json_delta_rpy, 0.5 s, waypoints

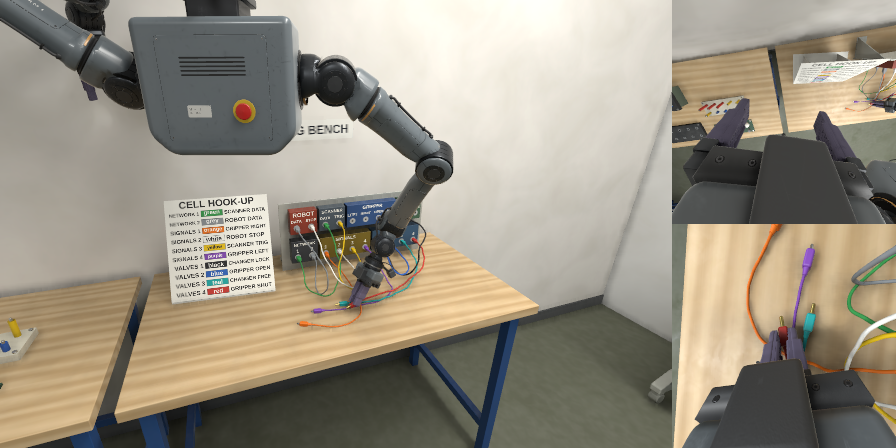R 135 -309 35, -30 44 -85, 83 56 0, 13. L 243 438 685, 10 -1 -99, 2 -100 2, 94. Base. Camera -850 -263 714, 93 2 -38, 2 -100 0

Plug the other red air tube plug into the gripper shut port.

{"right": {"position": {"x": 61.2, "y": -71.7, "z": 112.9}, "rotation": {"roll": 1.3, "pitch": 0.5, "yaw": -31.9}, "grip": 0.00}, "left": {"position": {"x": 0.0, "y": -0.5, "z": -0.3}}}
